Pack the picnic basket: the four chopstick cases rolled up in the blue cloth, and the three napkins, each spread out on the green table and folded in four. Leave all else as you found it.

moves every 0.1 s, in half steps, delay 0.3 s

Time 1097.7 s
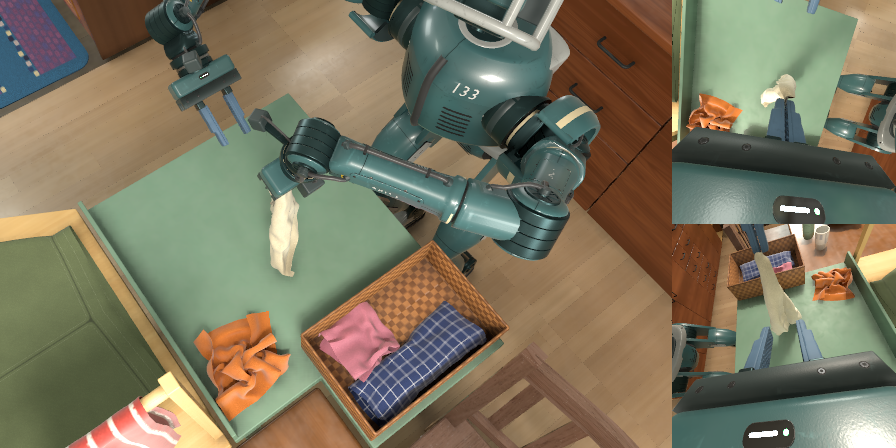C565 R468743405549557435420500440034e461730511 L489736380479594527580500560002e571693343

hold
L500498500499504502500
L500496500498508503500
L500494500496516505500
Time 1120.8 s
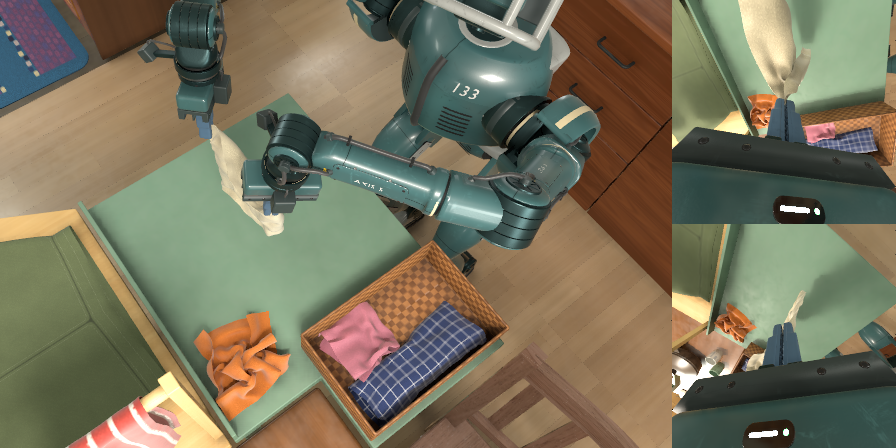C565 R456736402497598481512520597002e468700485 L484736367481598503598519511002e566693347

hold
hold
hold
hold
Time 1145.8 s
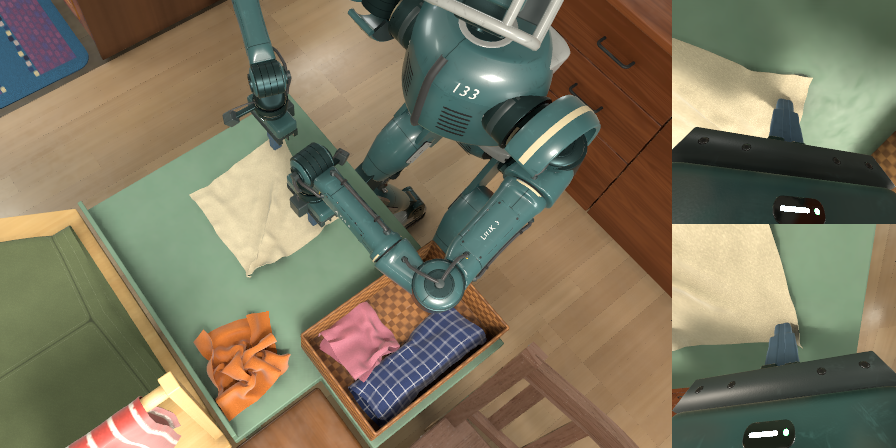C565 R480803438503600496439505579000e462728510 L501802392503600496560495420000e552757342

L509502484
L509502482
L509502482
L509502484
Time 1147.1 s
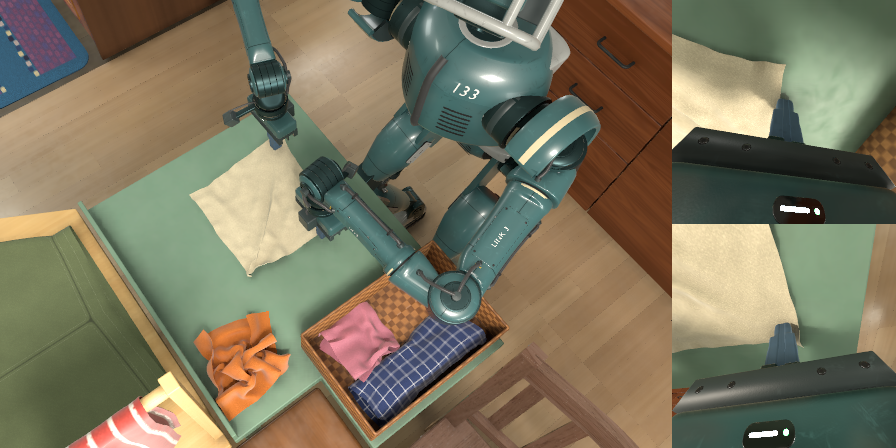C565 R480803438503600496439505579000e462728510 L505801385503600496560495420000e559756337

L430488494
L424496492
L422498488499500502500
L426506483500494503500
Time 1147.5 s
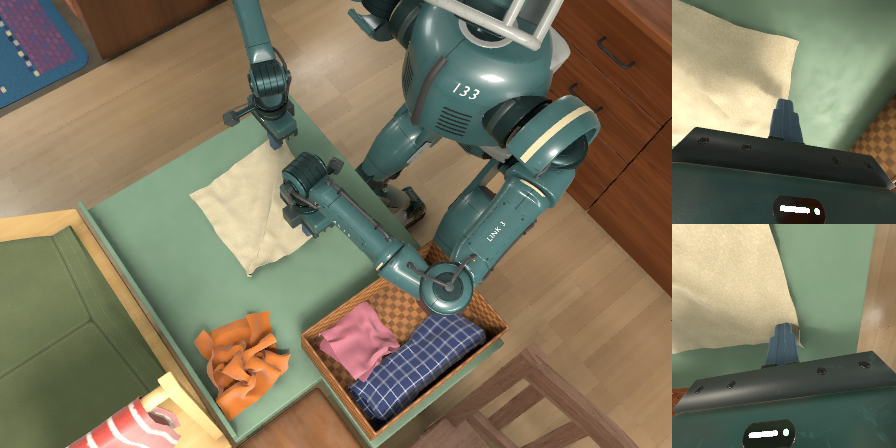C565 R480803438503600496439505579000e462728510 L497796384504600496560495420000e554753340

L431512479502488504500
L447516478502482507500
L463518483502480507500
L477516488502482504500
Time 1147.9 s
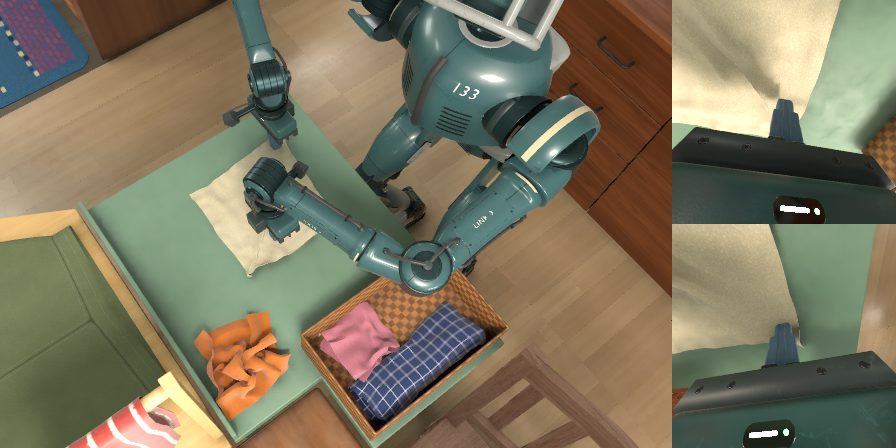C565 R480803438503600496439505579000e462728510 L481796381504600497563495422000e546750348

L486510492502488504500
hold
L498502499
hold
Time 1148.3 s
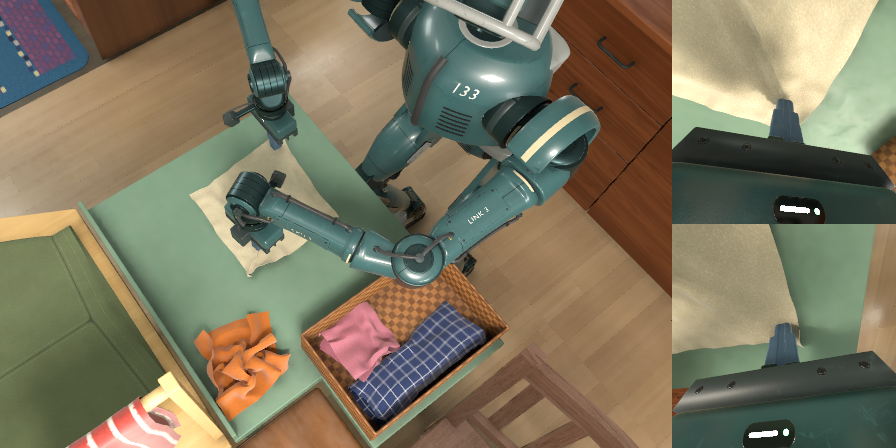C565 R480803438503600496439505579000e462728510 L473799377501600499572499431000e543751351

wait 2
L498504499
L500508497
L500510497
L500510497
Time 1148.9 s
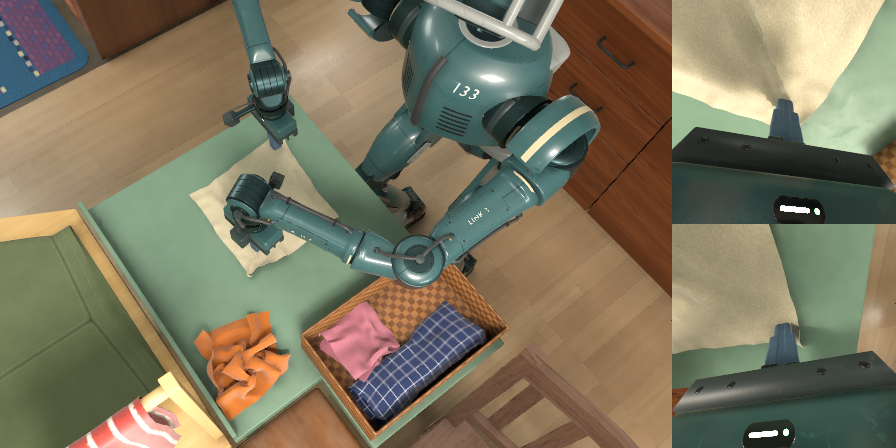C565 R480803438503600496439505579000e462728510 L473800377500600499573500432000e543752351

L500510497501500498500
L500510497
L498508499
hold
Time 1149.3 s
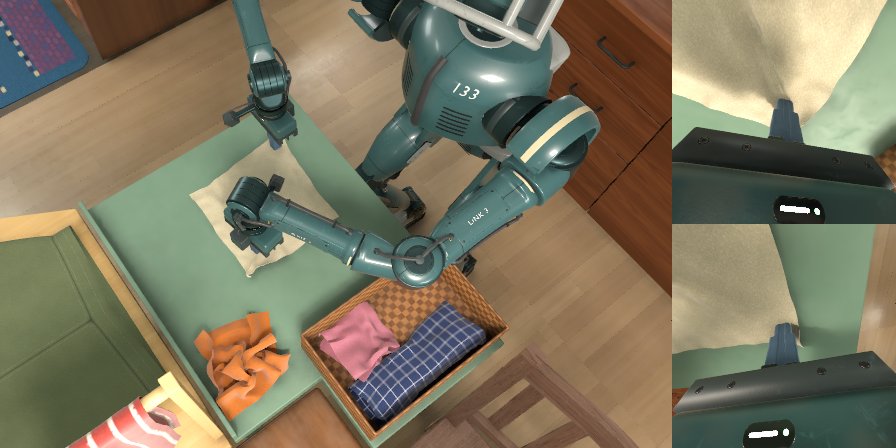C565 R480803438503600496439505579000e462728510 L473801376500600500573500432000e543753351

hold
L498506499
hold
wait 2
L501504496
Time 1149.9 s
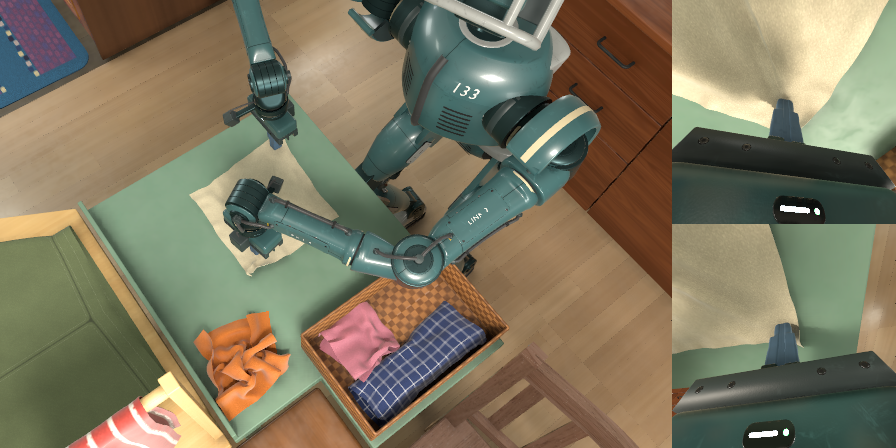C565 R480803438503600496439505579000e462728510 L473802376500600500573500432000e543753351

L498504489
L496504485
L497504483
L497504483
L497504483
L497502483
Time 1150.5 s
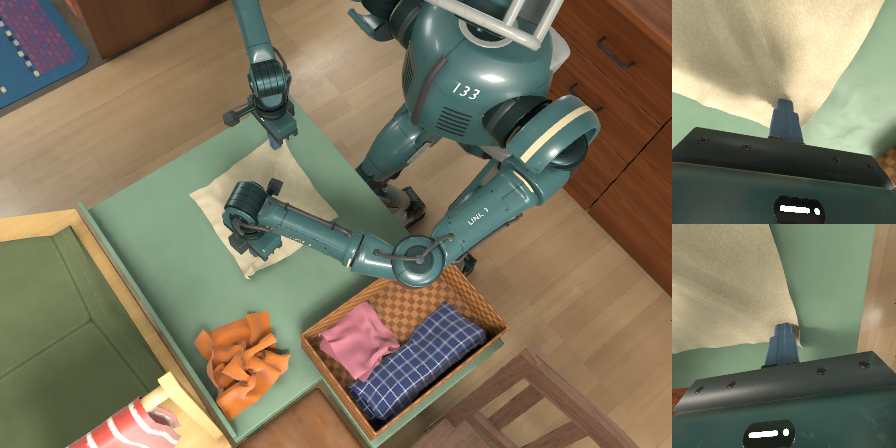C565 R480803438503600496439505579000e462728510 L472802375500600500573500432000e543753351

L497502480
L496504482
L496502482
L497502483
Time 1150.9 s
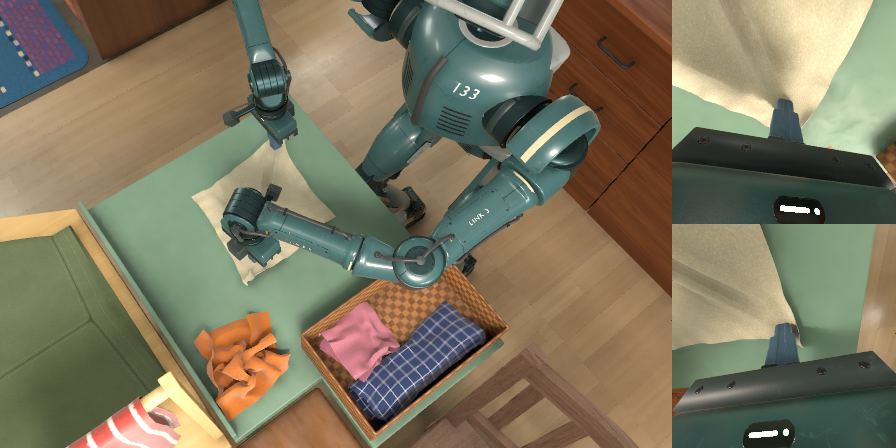C565 R480803438503600496439505579000e462728510 L472802372500600500573500432000e544753351

L497504483
L497504483
L497502480
L497502480
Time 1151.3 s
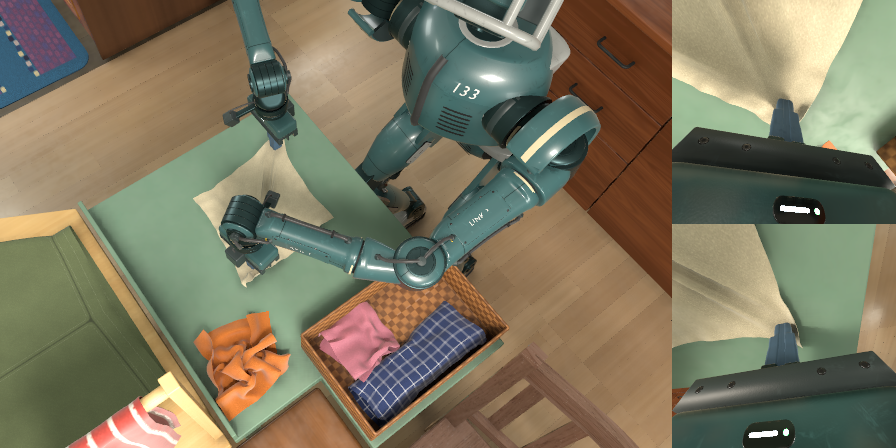C565 R480803438503600496439505579000e462728510 L471802368500600500573500432000e544752350

L496504482
L496504482
L497504483
L497504483
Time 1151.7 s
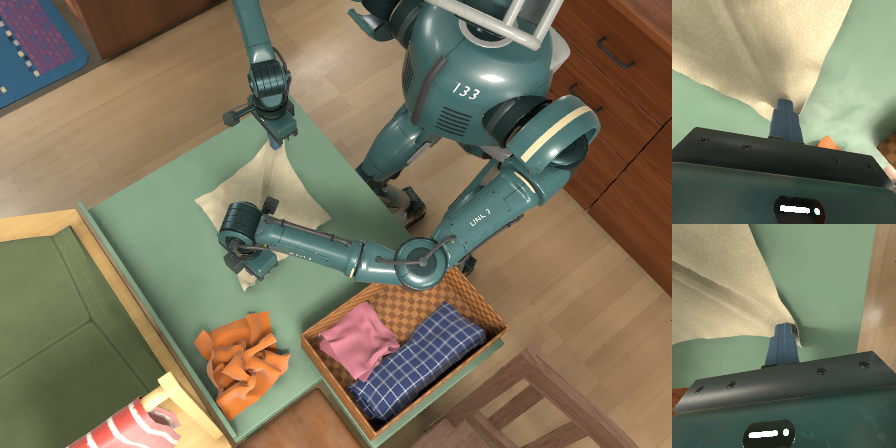C565 R480803438503600496439505579000e462728510 L471802365500600500573500432000e544752350

L496504482
L496504482
L497504483
L497504483
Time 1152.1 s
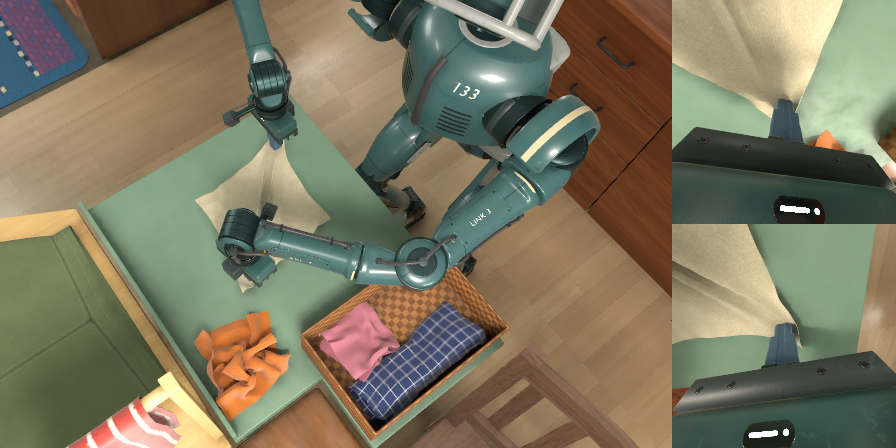C565 R480803438503600496439505579000e462728510 L470802362500600501573500432000e544751350

L497504483
L498504486
hold
hold
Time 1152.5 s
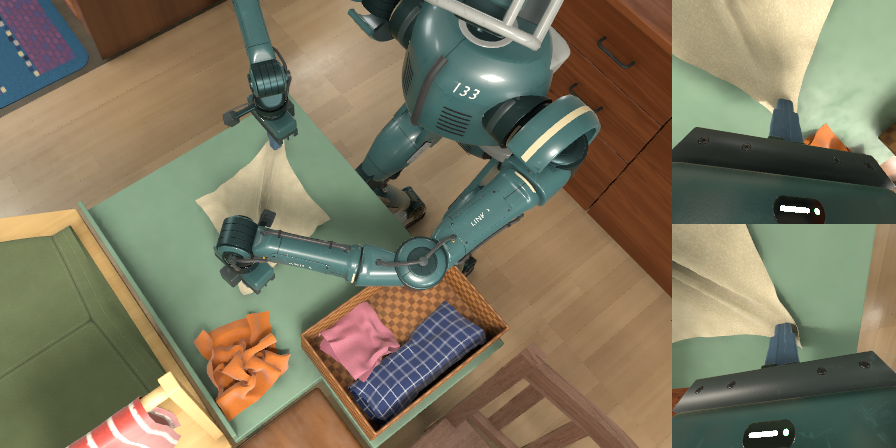C565 R480803438503600496439505579000e462728510 L470802359500600501573500432000e544751350

hold
R499496502 L500496500497498500500
R499486502500498497500 L502486501497496500500
R496470502495490496500 L505472506500488500500
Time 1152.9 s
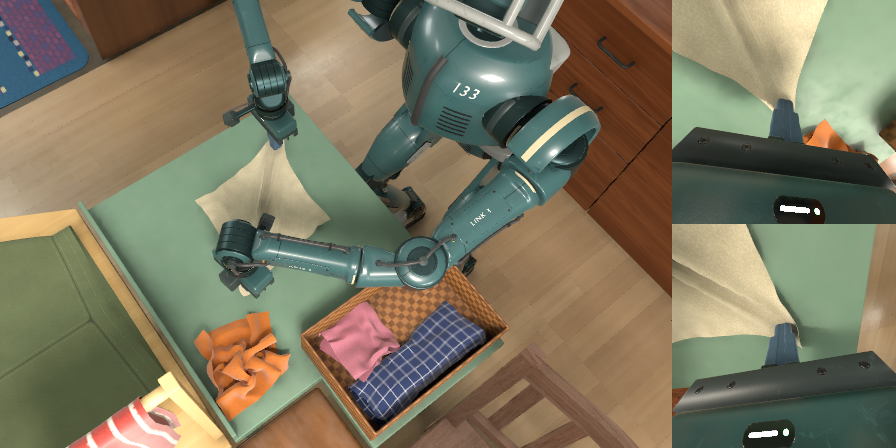C565 R480803438503600496439505579000e462728510 L469802357500600501573500432000e544751350

R495460504491482496500 L510462510500480500500
R489460505489474495500 L515462511502476501500
R483468503490468497510 L517470510503474502510
R480476503490466497507 L520478507504474501507
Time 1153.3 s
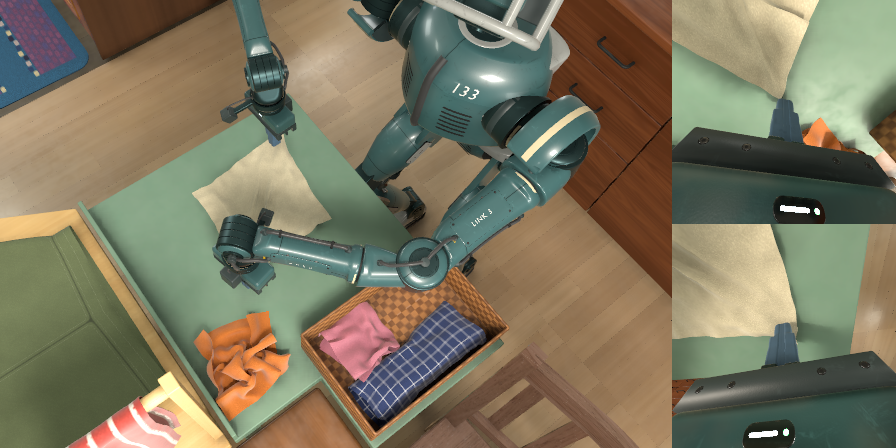C565 R480798438505600494436508576000e462727513 L470798358500600500577500437000e544750349

R478480503490464500507 L518482506504474501508
R475484504490464500500 L516484505504474501500
R476486502490466500507 L518488506504476501505
R474490501489466502500 L519490504504476501500
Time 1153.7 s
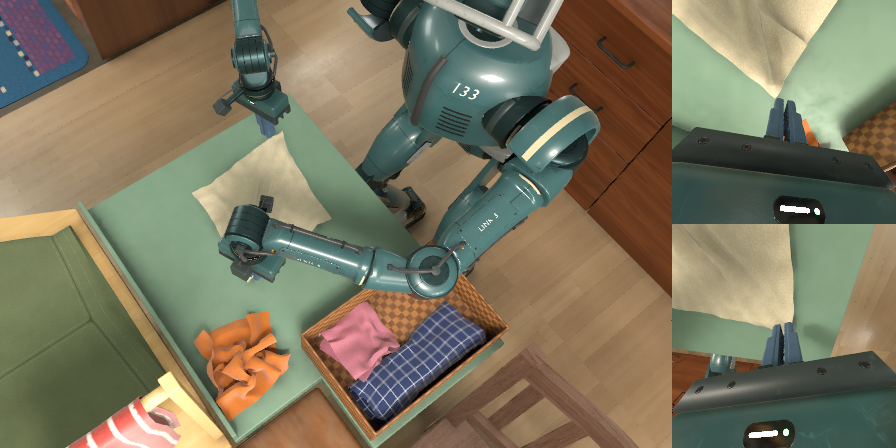C565 R476792439510599488420515558004e465727520 L474792360498600502588502453004e547748345

R476492499489464502504e506498512 L519492504506474502504
R476496499489464502500 L519494504506472502500
R477496498489466502504 L520496507504472501504e519504484
R480498497488466503500 L521498508503472500500e518504486
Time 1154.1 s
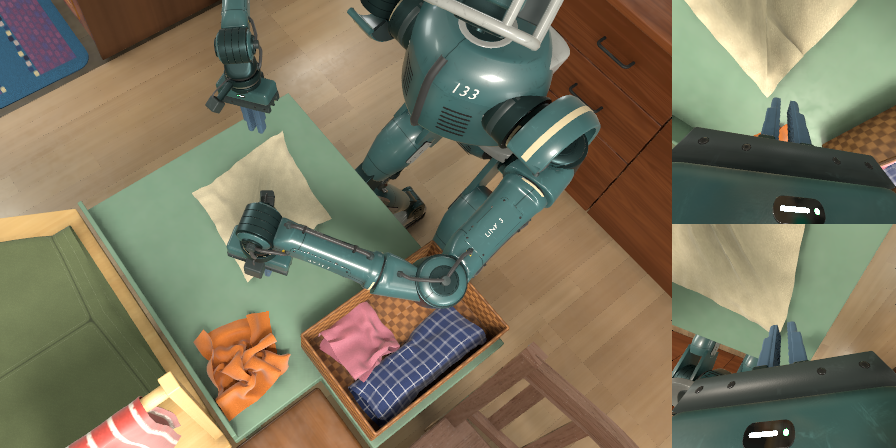C565 R471789439513598483407518533015e467729524 L478789361496600504595505470015e551749342

R478500496489466505504 L524500508504470498504e518504486
R478502493489466505500 L525502506506468499500e521510485
R478502493486466505504 L525500506506466499504
R478500493486466505500 L527500507504466498500
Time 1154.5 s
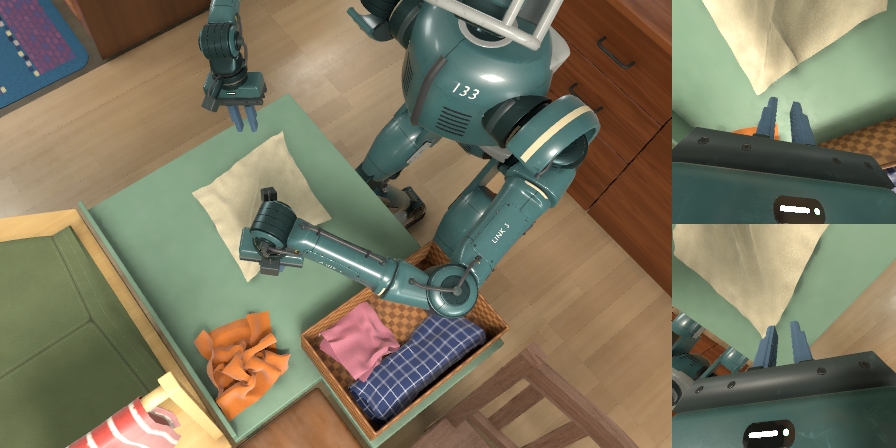C565 R466788439517596478402518506023e467729525 L483788362494600506599506492023e555751338

R476500492486466505503 L528500508504466498504
R477500491488466506500 L528500508504464498500
R477500491488466506504 L528500508505464496503
R478500489488468506500 L528500508505464496500
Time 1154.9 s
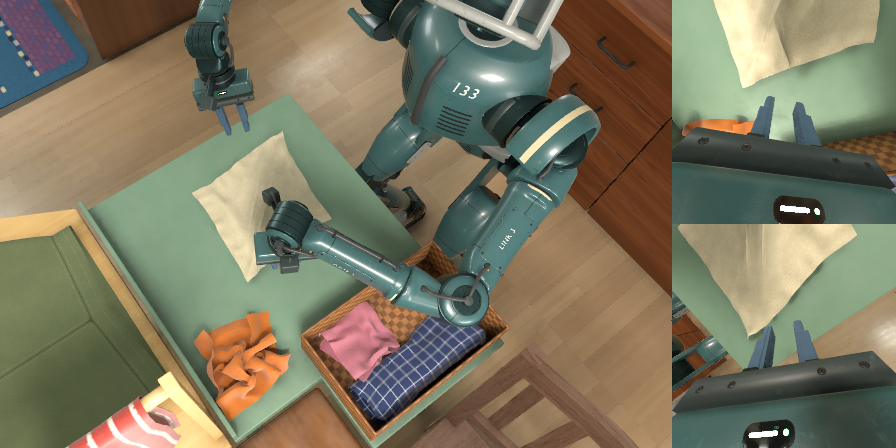C565 R462788438519595474403515483027e467730525 L488788364493599508599506514027e560753335

R477502491487468508504 L528500508505464496504
R480500490488472506500 L526500509504468498500
R484500491489476505504 L522500507504474498504
R488500493492484504500 L516500505504480498500
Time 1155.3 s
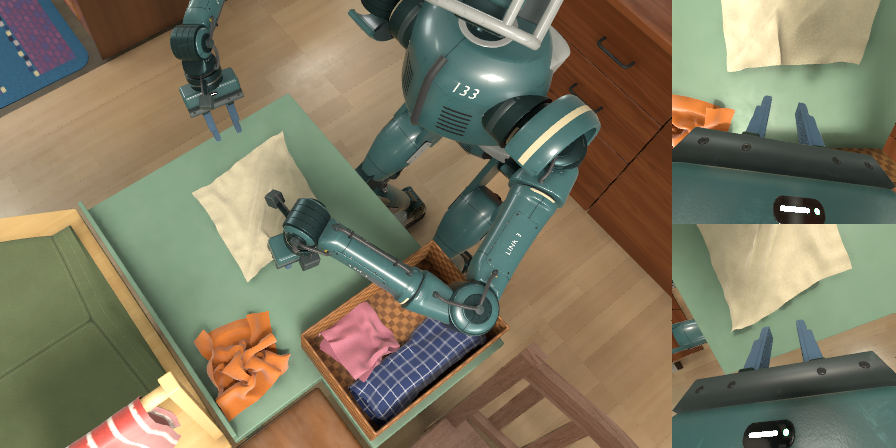C565 R456788435523593470411507455038e466731523 L494788366492599509590503544038e564756333

R492502497495490504500 L510500503501488498500
R497500498 L506500502
L502502501
L500502500501500498500
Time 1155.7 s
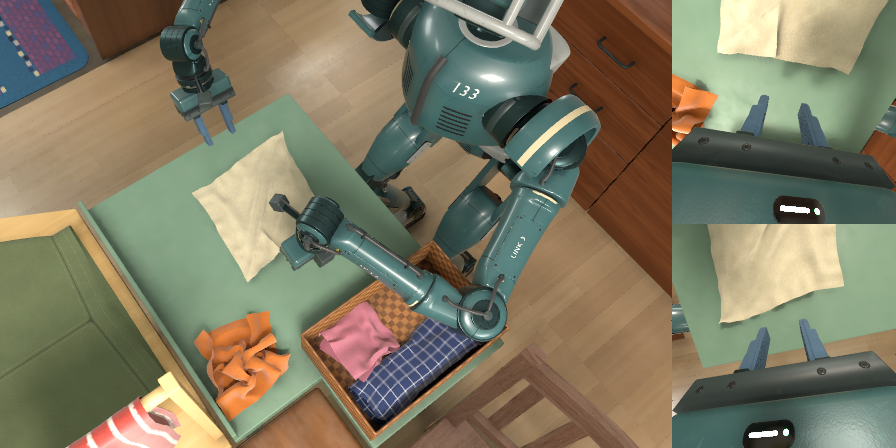C565 R453788433525591467419501441042e465732522 L499788367491599510580501560042e568757331

hold
hold
R502502497503500502500 L496500505
R506504495506500502500 L491502508498500499500
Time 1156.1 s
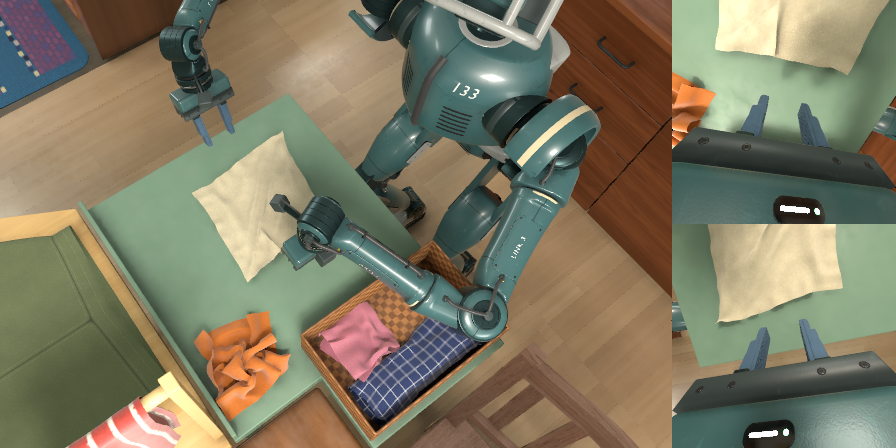C565 R453788433525591467420500440042e465732521 L499788367492599510580500560042e568758331

R512506491511502505500 L485506517497502498500
R515510486515504511503 L479512525494504498503
R520516480519504514500 L474518528494504498500
R523522479522502514500 L473522530494504495505
